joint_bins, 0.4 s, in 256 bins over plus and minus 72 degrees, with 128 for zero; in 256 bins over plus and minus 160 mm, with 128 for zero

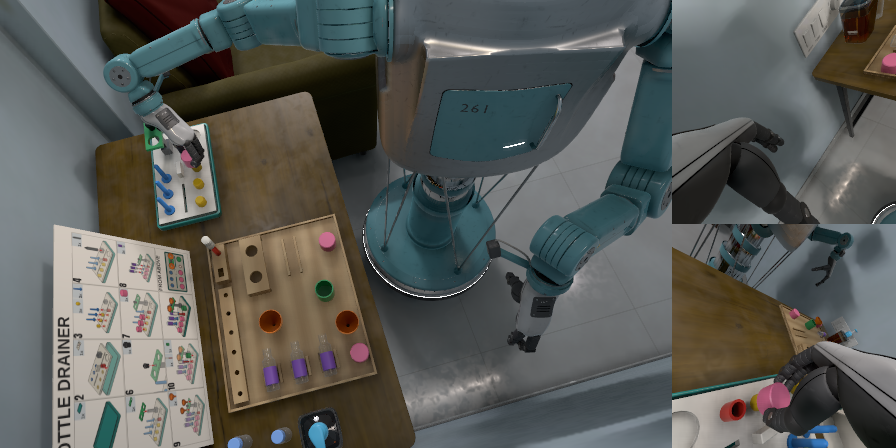R joints -47 37 69 64 99 -94 -127, 25 -640 834, 13 -10 -99, 64 77 0, 32, tips 15 23 124, 24 69 126, 7 70 125. L joints 37 8 -48 107 14 -108 51, 420 37 881, -28 0 -96, -96 0 28, 96, tips 15 12 123, 21 -106 124, 4 -106 125. Torso joints 330. Base. Camera 592 -231 1717, -39 -6 -92, 1 100 -7

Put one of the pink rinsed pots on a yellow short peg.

132 132 123 119 127 127 126 44 128 128 128 128 128 128 128 128 128 128 128 128 128 128 128 128 255 128 128 128 128 128 128 128 128 128 128 128 128 128
